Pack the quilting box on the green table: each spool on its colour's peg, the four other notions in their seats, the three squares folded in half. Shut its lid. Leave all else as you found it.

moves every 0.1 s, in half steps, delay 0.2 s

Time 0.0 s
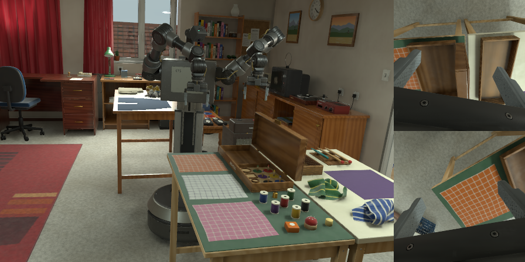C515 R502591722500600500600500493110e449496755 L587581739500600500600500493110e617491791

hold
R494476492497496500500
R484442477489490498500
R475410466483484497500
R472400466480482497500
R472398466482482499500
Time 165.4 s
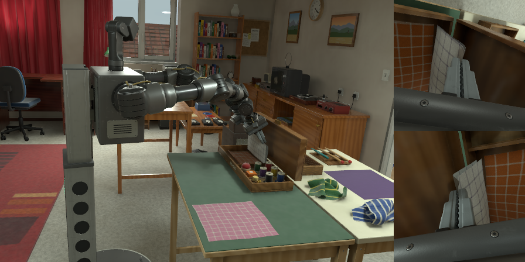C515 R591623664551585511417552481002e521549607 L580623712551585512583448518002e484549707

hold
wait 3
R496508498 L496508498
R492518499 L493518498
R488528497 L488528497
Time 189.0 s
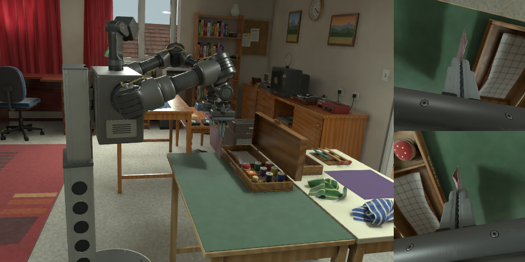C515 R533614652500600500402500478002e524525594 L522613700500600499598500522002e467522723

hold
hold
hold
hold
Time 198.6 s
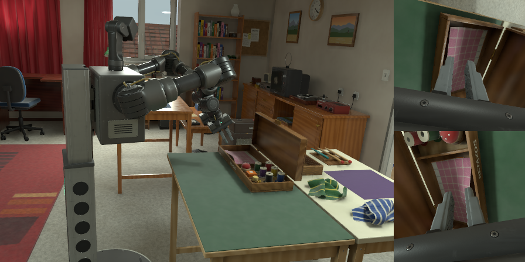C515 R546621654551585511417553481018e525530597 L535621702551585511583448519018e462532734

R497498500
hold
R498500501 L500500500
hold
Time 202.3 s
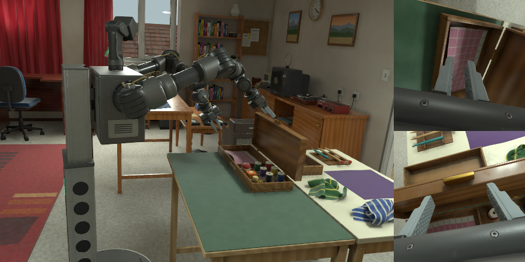C515 R595586661570570515521500402080e523522596 L535621702551585511583448519018e462532734

hold
hold
hold
R500500500
R501502502500500500496
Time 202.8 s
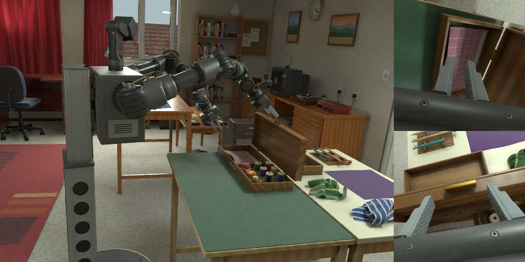C515 R598586661570569515521500402080e523524597 L535621702551585511583448519018e462532734

R510510503
R518520504
R525528504e510540510
R526532506
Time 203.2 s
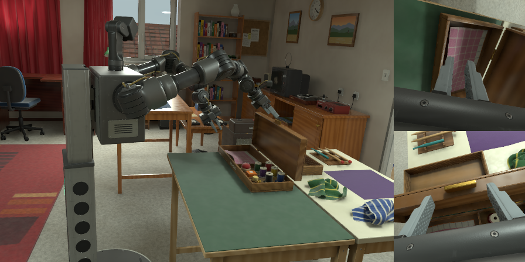C515 R599587662570570515521500402076e523526598 L535621702551585511583448519018e462532734

R525530504
R522524506
R516518505
R511514505
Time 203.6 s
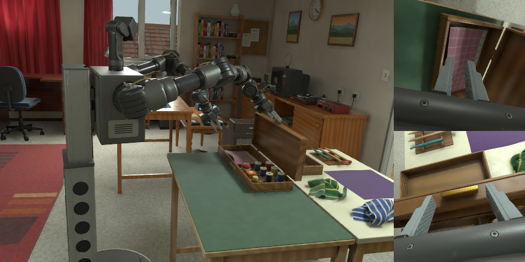C515 R603592662570570515521500402076e524532600 L535621702551585511583448519018e462532734

hold
R503504500
R502500499
R500500500500500500493
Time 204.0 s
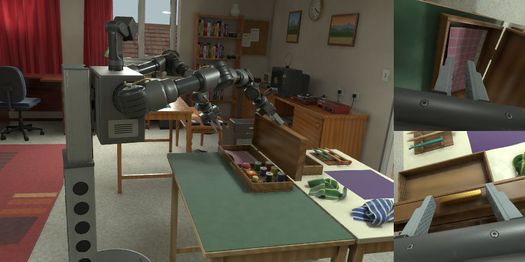C515 R606595663570570515521500402076e524535602 L535621702551585511583448519018e462532734

hold
R500498500500500500493
R499498498500500500493
hold
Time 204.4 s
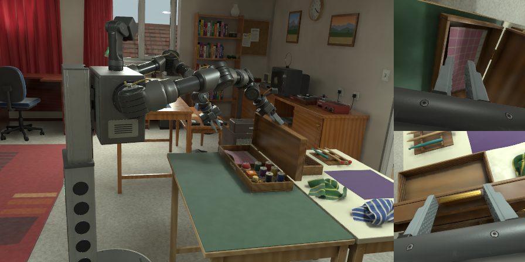C515 R606595663570570515521500402069e524536602 L535621702551585511583448519018e462532734

R499500498500500500493
R500500500
hold
hold
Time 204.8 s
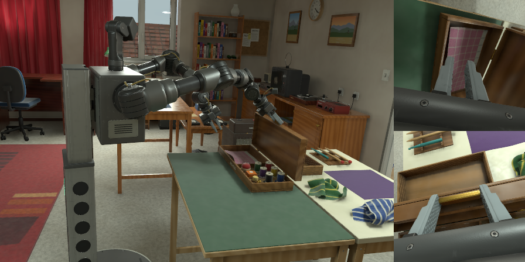C515 R606595663570570515521500402060e524535602 L535621702551585511583448519018e462532734

R500500500500500500493
R500500500500500500504
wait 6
R501502502
hold
hold
hold
R493502500
R483500497500500497500
R471500494
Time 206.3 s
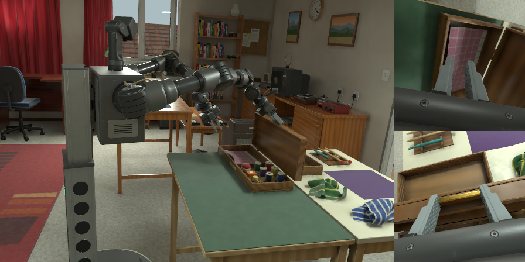C515 R606595663570570515521500402060e524536602 L535621702551585511583448519018e462532734

R463500493500500497500
R456502490500500497500
R451504491500498497500
R449506490500498497500
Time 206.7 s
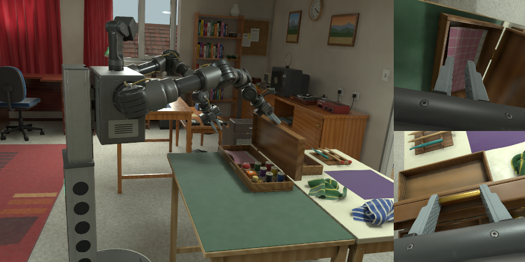C515 R602595662572568516521500402060e525532598 L535621702551585511583448519018e462532734

R446508490500500497500
R446510490501500494500
R447514489501500494500
R447516489501500494500
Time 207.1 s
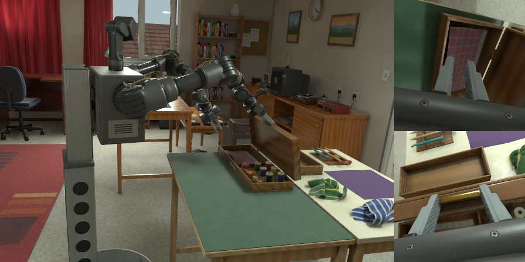C515 R592595660575565516522500402060e527528593 L535621702551585511583448519018e462532734

R447518489500500497500
R450520489500500497500
R451524491500500497500
R453526490501500494500
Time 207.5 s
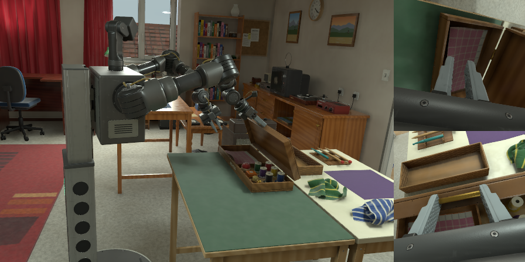C515 R584598658577561517522500402060e527527592 L535621702551585511583448519018e462532734

R454526491e493502515
R463524493500500497500
R469522495500500497500
R475520496500500497500
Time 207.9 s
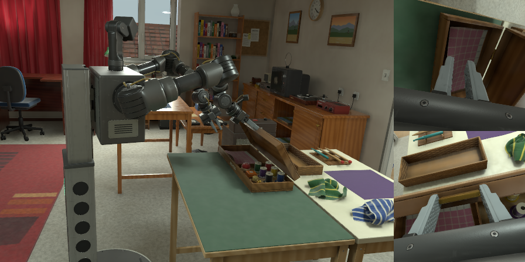C515 R575602656579558518522500402060e527528593 L535621702551585511583448519018e462532734

R480516497
R489510498
R496504501500500500500
hold
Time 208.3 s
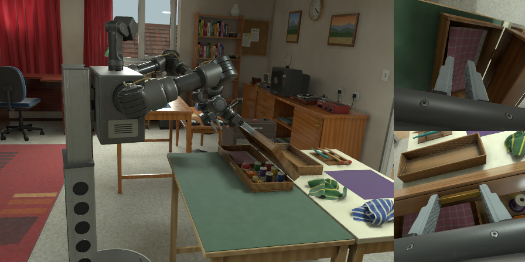C515 R570605655580557518522500402060e526529596 L535621702551585511583448519018e462532734

hold
hold
R493508500
R486514498499500498500
R478522496500500497500e488502521
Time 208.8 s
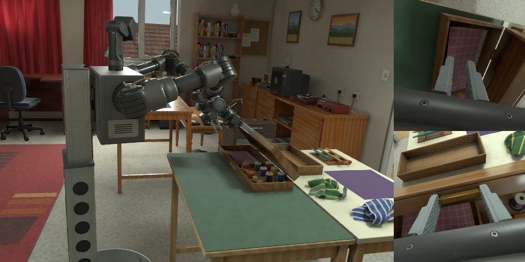C515 R569605655581556518522500402060e526530596 L535621702551585511583448519018e462532734

R475526496500500497500e481498531
R472530496500500497500e480504534
R469534495501500494500e485516533
R466540495501500494500e479520540
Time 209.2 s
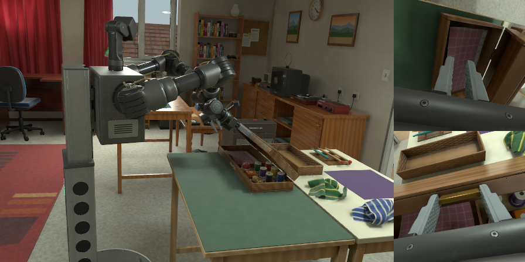C515 R565609654582554518522500402060e523530601 L535621702551585511583448519018e462532734

R468542494501500494500e473518547
R469546495501500494500e475522543
R472546496501500494500e479534540
R472548496501500494500e481546539
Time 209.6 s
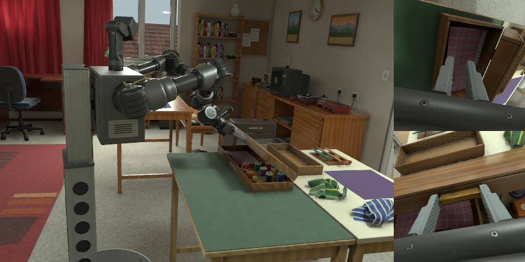C515 R560615653584551519522500402060e520533606 L535621702551585511583448519018e462532734

R476548498501500494500
R478550496501500494500
R483546497501500494500e479544533
R486542498501500494500e476540532
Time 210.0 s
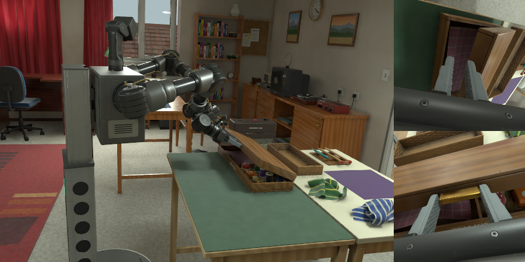C515 R555625652586548519522500402060e516542615 L535621702551585511583448519018e462532734

R489538498e475532530
R490536500500500497500e477532526
R493530500500500497500e479526523
R494526499500500497500e485524516
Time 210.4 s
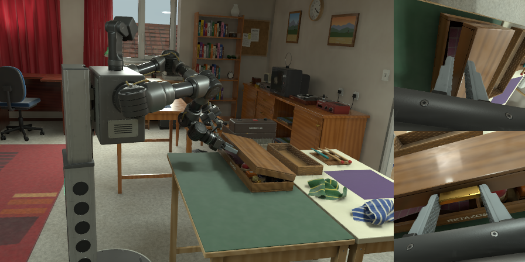C515 R552632651587545519522500402060e512548620 L535621702551585511583448519018e462532734

R496520501e489520513
hold
R498506501500500500500
hold
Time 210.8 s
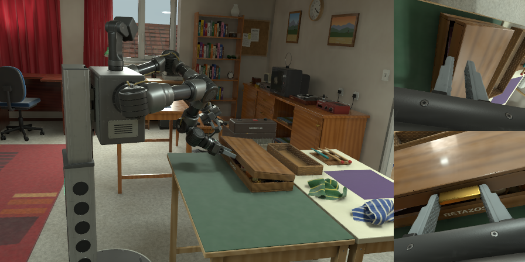C515 R551637651588543520522500402060e509552623 L535621702551585511583448519018e462532734

hold
hold
R498502501
R498506501
R498512501
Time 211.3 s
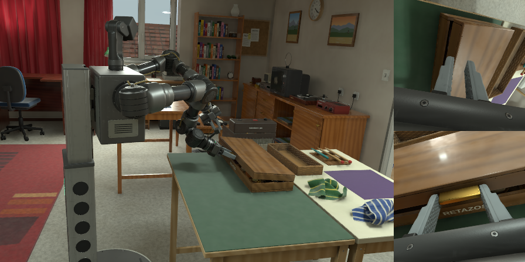C515 R551638651588543520522500402060e509553624 L535621702551585511583448519018e462532734

R498512501
R498514501
R498512501
R498512501
